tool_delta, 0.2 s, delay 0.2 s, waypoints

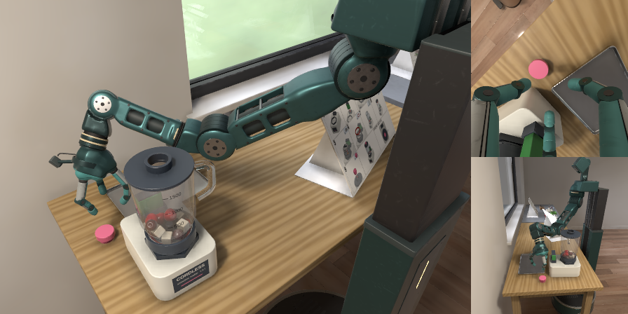R -335 628 685, 2 100 0, 52 -1 85, 66, tips 0 -41 153, 36 21 152, -36 21 152. Base. Camera 742, -1 59 81, 100 2 0

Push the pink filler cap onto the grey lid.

R503468556501502477501t500500500i500500500m500500500 B500500500
